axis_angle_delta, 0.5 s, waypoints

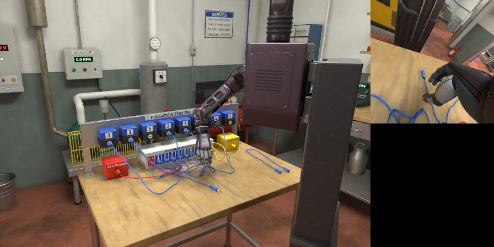R 347 -218 924, -8 -12 -99, -51 86 -6, 28, tips 13 19 104, 18 60 105, 4 60 105, -11 60 102, -23 62 92. Base. Camera -117 777 1414, 49 -83 -28, -86 -51 0

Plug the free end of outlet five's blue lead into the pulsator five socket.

position: -5.9 1.9 -3.0; rotation: 0.15 0.02 -0.99 38.5; gripper: 2.8; thumb: 0.0 0.0 0.0; index: 0.0 0.1 0.0; middle: 0.0 0.0 0.0; ring: 0.0 0.0 0.0; little: -0.1 -0.1 0.0
base: 0.0 0.0 0.0
